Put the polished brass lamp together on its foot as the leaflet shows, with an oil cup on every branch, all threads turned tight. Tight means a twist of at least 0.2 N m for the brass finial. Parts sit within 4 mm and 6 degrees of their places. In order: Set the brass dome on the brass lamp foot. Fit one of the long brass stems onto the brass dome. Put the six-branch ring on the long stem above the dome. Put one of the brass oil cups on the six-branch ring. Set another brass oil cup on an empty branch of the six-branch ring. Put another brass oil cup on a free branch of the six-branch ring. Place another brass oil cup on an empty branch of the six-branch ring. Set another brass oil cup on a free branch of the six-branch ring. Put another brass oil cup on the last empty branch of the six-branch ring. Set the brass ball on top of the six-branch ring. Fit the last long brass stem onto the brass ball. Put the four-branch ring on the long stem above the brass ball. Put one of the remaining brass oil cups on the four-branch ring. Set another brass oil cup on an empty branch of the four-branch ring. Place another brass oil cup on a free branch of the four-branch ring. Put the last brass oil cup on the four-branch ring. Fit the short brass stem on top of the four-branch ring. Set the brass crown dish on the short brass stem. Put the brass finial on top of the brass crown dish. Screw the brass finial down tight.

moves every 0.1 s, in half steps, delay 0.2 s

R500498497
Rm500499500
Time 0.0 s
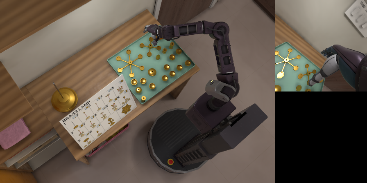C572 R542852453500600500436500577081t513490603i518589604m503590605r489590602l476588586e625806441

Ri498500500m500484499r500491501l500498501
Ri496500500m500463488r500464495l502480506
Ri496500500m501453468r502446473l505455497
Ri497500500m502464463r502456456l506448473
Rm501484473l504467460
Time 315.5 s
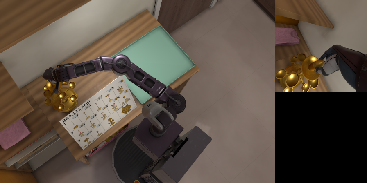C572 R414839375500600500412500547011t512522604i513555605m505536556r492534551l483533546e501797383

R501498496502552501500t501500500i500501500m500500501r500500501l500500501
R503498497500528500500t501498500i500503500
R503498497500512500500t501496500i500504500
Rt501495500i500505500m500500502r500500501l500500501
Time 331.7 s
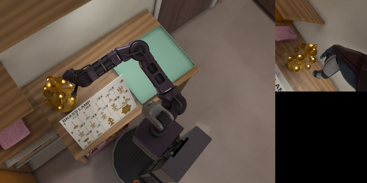C572 R441825369500600500415500552028t513511604i513567606m505536562r492534555l482533550e519773391

hold
hold
hold
hold
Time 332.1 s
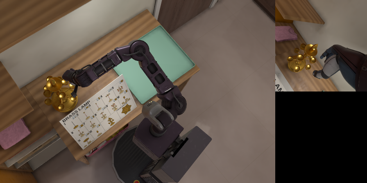C572 R441825369500600500415500552028t513511604i513567606m505536562r492534555l482533550e519773391

done
